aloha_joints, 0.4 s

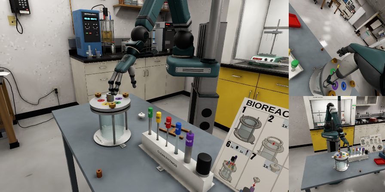R joints -56 24 121 -2 0, 340 441 259, 0 0 -100, 56 83 0, 96, tips 15 -12 123, 23 108 124, 6 105 125. Torso joints 738. Base. Camera 206 1105 478, 7 -93 -35, -100 -8 1
[-0.976, 0.422, 2.106, -0.034, -0.001, 1.00, 0.015, -0.012, 0.123, 0.023, 0.108, 0.124, 0.006, 0.105, 0.125, 0.738, 0.000, 0.000, 0.000]

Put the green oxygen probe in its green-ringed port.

[-0.998, 0.375, 2.114, 0.007, -0.001, 0.75, 0.015, 0.005, 0.124, 0.024, 0.089, 0.125, 0.006, 0.089, 0.125, 0.738, 0.000, 0.000, -0.001]
